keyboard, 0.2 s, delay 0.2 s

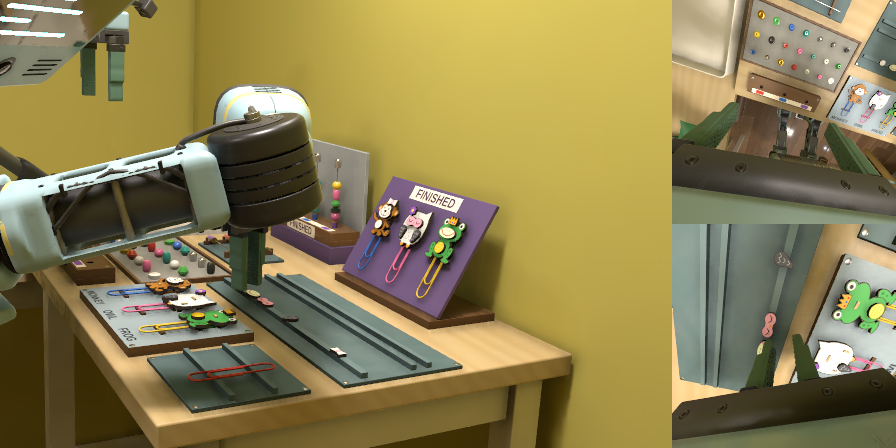R -105 310 1110, 0 100 0, -53 0 -85, 23. L -363 82 1339, 0 100 0, 57 0 -82, 110. Base. Camera 346, 1 20 98, 100 -5 0

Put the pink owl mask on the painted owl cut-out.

R> d8 f2 e8
